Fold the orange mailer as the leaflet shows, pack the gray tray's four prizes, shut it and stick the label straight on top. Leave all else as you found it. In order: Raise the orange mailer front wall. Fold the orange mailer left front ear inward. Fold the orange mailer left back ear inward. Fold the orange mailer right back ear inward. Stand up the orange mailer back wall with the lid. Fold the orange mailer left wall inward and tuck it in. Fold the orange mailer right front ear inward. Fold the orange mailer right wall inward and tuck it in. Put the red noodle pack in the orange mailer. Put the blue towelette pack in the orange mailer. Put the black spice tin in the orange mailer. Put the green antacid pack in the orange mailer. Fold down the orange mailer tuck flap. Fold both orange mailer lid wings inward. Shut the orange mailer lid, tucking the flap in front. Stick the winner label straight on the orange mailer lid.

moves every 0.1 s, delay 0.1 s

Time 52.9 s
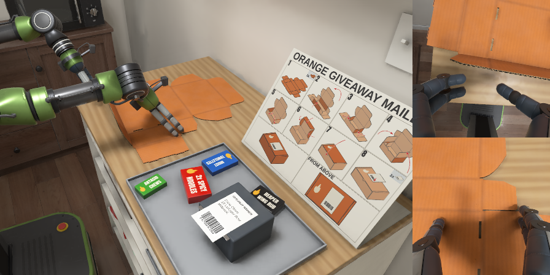C538 R469653466546585523551496414126t500424645i512574647m488574647e377598398 L403645500530594517550500413047t500533630i512468631m488468630e295596486

L500515502
L506511504500502500500
Rt500510504 L513505507500504499500
L519500509501506498500
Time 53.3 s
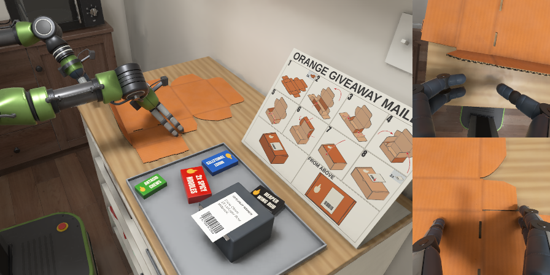C538 R469653466546585524551496414126t500424645i512574647m488574647e377598398 L402650501530594517549500413047t500533630i512468631m488468630e294596486

L523498510502509497500
L525498511503512496500
L524500510503516496500
L522501508504519496500
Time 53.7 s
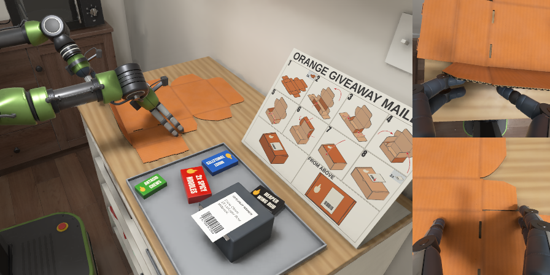C538 R469653466546585524551496414126t500424645i512574647m488574647e377598398 L409650503535592516540500408047t500533630i512468631m488468630e300597486

Rm500482505 L519501505505521497500
L516501501506523499500
Rt500511504 L515500496506523500500
L515499492506523501500
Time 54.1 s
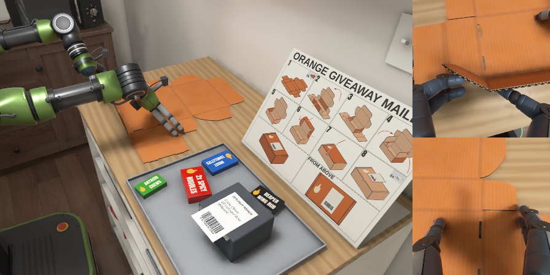C538 R469653466546585524551496414126t500424645i512574647m488574647e377598398 L415649505542590512517505402048t500533630i512467631m488468630e308599488

L516498486506520500500i500501499
Rm500482505 L517498481505517500500i500502499
L517498476504513500500
L518498474502509501500t500501500i500503499
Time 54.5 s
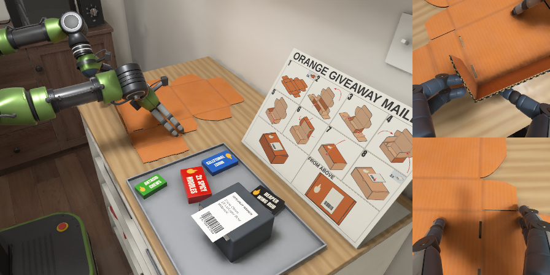C538 R469653466546585524551496414126t500425645i512574647m488575646e377598398 L419649501545589507493512401048t500533630i512466631m488468630e314599490

L517499473501506501500
L516500474
Rm500481505 L512501479i500501500
L509500486i500499501
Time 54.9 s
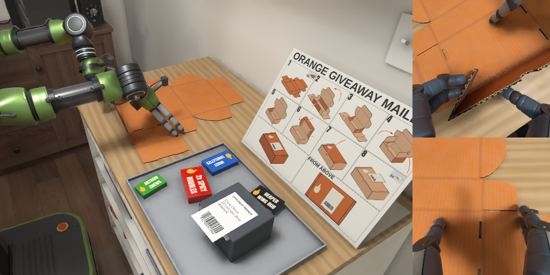C538 R469653466546585524551496414126t500425645i512574647m488575646e377598398 L425648490545589506483514402049t500534630i512469630m488466631e319599492

L503497497
L498493507499498500500i500499500m500503499
L492487515498494501500t500499500
L488481520497490503500
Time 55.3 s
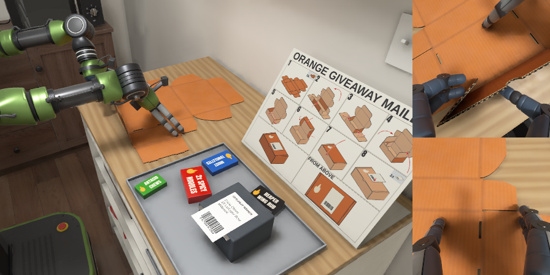C538 R469653466546585524551496414126t500424645i512574647m488574646e377598398 L425646489545589505484514402050t500534630i512468631m488467631e319599492

Rt500512504m500481506 L489476523496486505500t500498499m500502500
L493475525495484507500
L505479530493483509500t500498499
L518484536492483511500m500499500
